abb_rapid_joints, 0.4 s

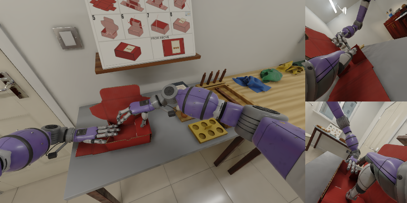R joints 80 38 -69 83 122 -48 -68, 510 -16 95, -1 45 -90, 11 89 44, 95, tips 16 -5 124, 23 104 125, 6 106 125, -10 40 66. L joints 86 33 -100 43 -11 72 57, 512 130 -12, -2 -53 -85, 6 85 -53, 30, tips 56 -104 74, 27 -144 96, 5 -154 102, -18 -148 94. Torso joints 439. Base. Head -15 42. Camera 162 -22 530, 72 -19 -67, -26 -97 0
T_ROB_R: MoveAbsJ [79.8,38.0,-68.5,82.8,121.7,-48.3,-67.8], vmax, fine, tool0;
T_ROB_R: g_MoveTo 95.2;
T_ROB_R: Set_thumb [15.7,-4.9,123.7];
T_ROB_R: Set_index [23.1,104.1,124.8];
T_ROB_R: Set_middle [5.9,106.5,124.9];
T_ROB_R: Set_ring [-10.0,40.0,65.7];
T_ROB_L: MoveAbsJ [85.9,33.0,-100.2,42.7,-11.0,71.8,57.5], vmax, fine, tool0;
T_ROB_L: g_MoveTo 30.0;
T_ROB_L: Set_thumb [55.6,-104.1,74.3];
T_ROB_L: Set_index [26.7,-144.2,96.0];
T_ROB_L: Set_middle [4.5,-153.8,101.9];
T_ROB_L: Set_ring [-17.6,-147.6,94.5];
Set_torso [439.2];
Set_base [0.0,0.0,0.0];
Set_head [-15.0,41.9];

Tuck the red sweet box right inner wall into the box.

T_ROB_R: MoveAbsJ [78.0,45.4,-62.4,84.9,131.8,-53.6,-74.3], vmax, fine, tool0;
T_ROB_R: g_MoveTo 95.8;
T_ROB_R: Set_thumb [15.1,-7.4,123.2];
T_ROB_R: Set_index [23.3,105.9,124.6];
T_ROB_R: Set_middle [5.8,106.7,124.9];
T_ROB_R: Set_ring [-10.0,39.9,65.7];
T_ROB_L: MoveAbsJ [85.9,32.8,-101.1,42.8,-12.1,69.9,58.2], vmax, fine, tool0;
T_ROB_L: g_MoveTo 27.0;
T_ROB_L: Set_thumb [56.2,-103.4,75.0];
T_ROB_L: Set_index [30.7,-137.2,103.1];
T_ROB_L: Set_middle [4.6,-153.8,101.9];
T_ROB_L: Set_ring [-21.7,-134.5,106.7];
Set_base [0.0,-0.1,0.0];
